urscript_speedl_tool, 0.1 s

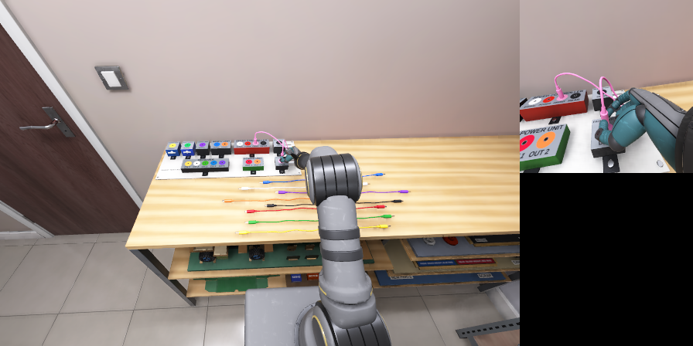R 88 590 641, -70 64 32, 41 0 91, 1, tips 15 31 90, 15 51 91, 6 37 56. Base. Camera 645, 0 73 68, 100 0 0

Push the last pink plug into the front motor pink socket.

speedl(in_tool([-0.012, -0.001, 0.013, 0.00, 0.00, 0.00]), a=5)
rq_move(254)
set_thumb([0.000, 0.000, 0.000])
set_index([0.000, 0.000, 0.000])
set_middle([0.000, 0.000, 0.000])
set_base([0.000, 0.000, 0.00])
